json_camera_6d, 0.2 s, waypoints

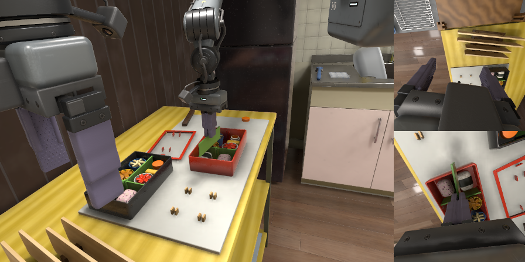R 38 3 724, 8 91 41, -86 -15 48, 3. L -120 39 247, 8 91 41, -78 -20 59, 94. Base. Camera 1279, -8 -91 -41
{"right": {"position": [0.038, 0.003, 0.724], "rotation": [-0.500, 0.392, -0.772, -0.863, -0.147, 0.484], "gripper": 0.003}, "left": {"position": [-0.120, 0.039, 0.247], "rotation": [-0.620, 0.370, -0.692, -0.780, -0.200, 0.593], "gripper": 0.094}, "base": [0.000, 0.000, 0.000]}

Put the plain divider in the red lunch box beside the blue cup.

{"right": {"position": [0.074, -0.027, 0.790], "rotation": [-0.415, 0.411, -0.811, -0.906, -0.103, 0.411], "gripper": 0.004}, "left": {"position": [-0.120, 0.039, 0.248], "rotation": [-0.625, 0.367, -0.689, -0.777, -0.200, 0.597], "gripper": 0.094}, "base": [0.000, 0.000, 0.000]}
